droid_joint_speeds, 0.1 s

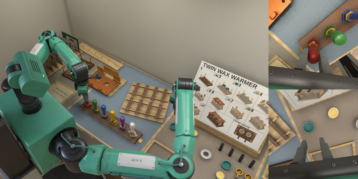R joints 92 57 -80 96 -88 101 -141, 603 -360 145, 0 0 -100, 0 -100 0, 32. L joints 91 38 -84 137 -86 93 -122, 361 109 95, 0 -1 -100, -66 -75 0, 25. Torso joints 553. Base. Camera -100 -763 1166, 47 49 -73, 71 -70 -1

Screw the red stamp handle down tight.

[0.00, 0.00, 0.00, 0.00, 0.00, 0.00, 0.00, 0.71, 0.00, 0.00, 0.00, -0.01, 0.01, 0.00, 0.00, 0.65, 0.000, 0.000, 0.000, 0.00]
